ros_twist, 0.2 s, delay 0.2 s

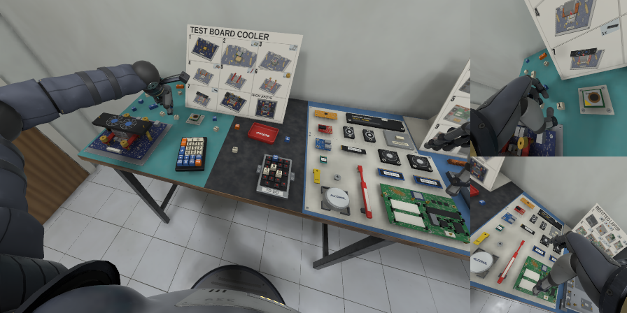R 400 -370 1038, 1 0 -100, 99 -17 1, 96, tips 15 -12 123, 21 106 124, 4 106 125, -13 107 122, -28 104 102. L 664 351 891, 0 0 -100, -94 -34 0, 11, tips 17 -28 106, 18 -66 108, 6 -43 74, -10 -40 66, -21 -39 60. Base. Camera 125 12 1334, 61 10 -78, 16 -99 0

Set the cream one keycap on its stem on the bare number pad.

right_twist: {linear: {x: 0.000, y: 0.000, z: 0.000}, angular: {x: 0.00, y: 0.00, z: 0.00}}
right_gripper: {position: 0.096}
right_thumb: {thumb_x: 0.000, thumb_y: 0.000, thumb_z: 0.000}
right_index: {index_x: 0.000, index_y: 0.000, index_z: 0.000}
right_middle: {middle_x: 0.000, middle_y: 0.000, middle_z: 0.000}
right_ring: {ring_x: 0.000, ring_y: 0.000, ring_z: 0.000}
right_little: {little_x: 0.000, little_y: 0.000, little_z: 0.000}
left_twist: {linear: {x: 0.002, y: -0.019, z: -0.087}, angular: {x: 0.00, y: 0.00, z: 0.07}}
left_gripper: {position: 0.011}
left_thumb: {thumb_x: 0.000, thumb_y: 0.000, thumb_z: 0.000}
left_index: {index_x: 0.000, index_y: 0.000, index_z: 0.000}
left_middle: {middle_x: 0.000, middle_y: 0.000, middle_z: 0.000}
left_ring: {ring_x: 0.000, ring_y: 0.000, ring_z: 0.000}
left_little: {little_x: 0.000, little_y: 0.000, little_z: 0.000}
cmd_vel: {linear: {x: 0.000, y: 0.000}, angular: {z: 0.00}}
